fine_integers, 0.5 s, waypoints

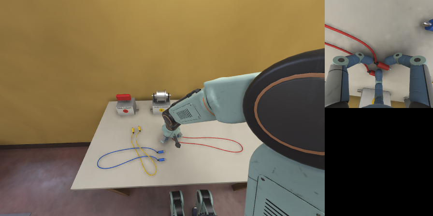R 390 151 1, 19 1 -98, 23 97 6, 31, tips 0 -24 133, 20 11 131, -20 12 132. Base. Head -2 46. Camera 66 207 582, 69 -3 -72, -4 -100 0
38992,15145,112,3503,29364,531,3081,0,-2379,13253,2006,1132,13107,-2035,1152,13214,0,0,0,-412,8110

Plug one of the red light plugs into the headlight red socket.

38992,15144,212,3506,29363,518,2109,0,-1787,13271,1529,870,13229,-1535,853,13214,-17,-1,0,-412,8089
